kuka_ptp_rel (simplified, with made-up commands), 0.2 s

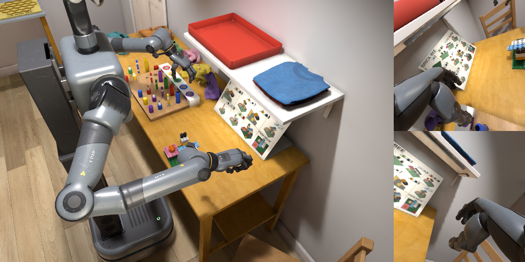R joints -50 53 32 129 -139 25 -154, 419 -412 217, 47 -6 -88, 87 -15 47, 44, tips 17 16 124, 26 77 125, 6 77 125, -13 40 67. L joints 1 59 -16 140 53 -67 11, 448 177 213, 0 -2 -100, -76 65 -1, 70, tips 17 -4 124, 28 -90 125, 6 -90 124, -13 -41 66. Torso joints 690. Base. Camera 20 -904 1045, 29 63 -72, 91 -42 1

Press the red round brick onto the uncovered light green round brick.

R: PTP_REL {A1 0.05, A2 0.03, A3 -0.04, A4 -0.05, A5 0.00, A6 0.01, A7 0.01}
R: GRIP(44.8)
L: PTP_REL {A1 -6.30, A2 2.38, A3 8.04, A4 -2.63, A5 5.54, A6 3.45, A7 -5.56}
